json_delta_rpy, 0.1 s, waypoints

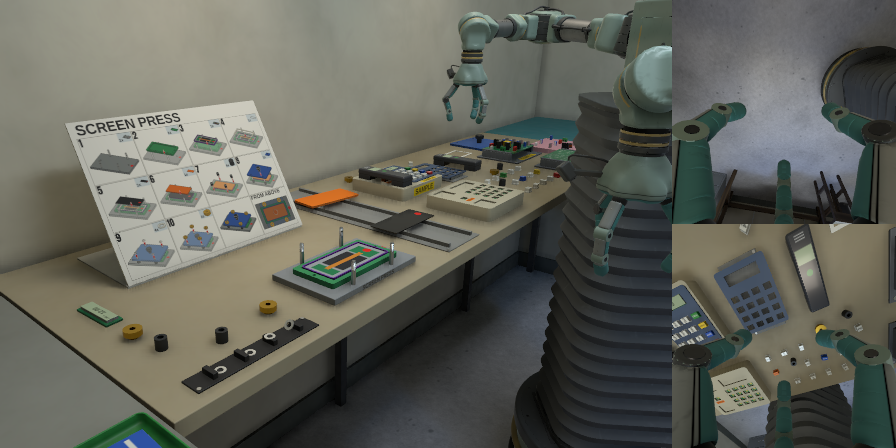R 416 -387 976, -1 1 -100, -100 -5 0, 81, tips 0 -49 147, 42 24 146, -42 24 146. L 304 505 920, -1 1 -100, 20 -98 -1, 95, tips 0 55 146, 48 -28 146, -48 -27 147. Base. Camera 640 1270 1229, 9 -94 -34, -100 -10 0

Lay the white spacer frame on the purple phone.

{"right": {"position": {"x": 4.3, "y": -50.4, "z": -16.2}, "rotation": {"roll": -0.2, "pitch": -0.1, "yaw": 11.8}, "thumb": {"thumb_x": 0.0, "thumb_y": -0.9, "thumb_z": -0.3}, "index": {"index_x": 0.7, "index_y": -0.1, "index_z": 0.4}, "middle": {"middle_x": -0.6, "middle_y": -0.1, "middle_z": 0.4}}, "left": {"position": {"x": -0.3, "y": 0.1, "z": 0.1}, "rotation": {"roll": -0.4, "pitch": -0.4, "yaw": 0.0}, "grip": 0.66, "thumb": {"thumb_x": 0.0, "thumb_y": 0.4, "thumb_z": 0.0}, "index": {"index_x": 0.4, "index_y": -0.1, "index_z": 0.0}, "middle": {"middle_x": 0.0, "middle_y": 0.2, "middle_z": -0.1}}, "base": {"forward": 0.0, "left": -0.3, "turn_left": 0.1}}
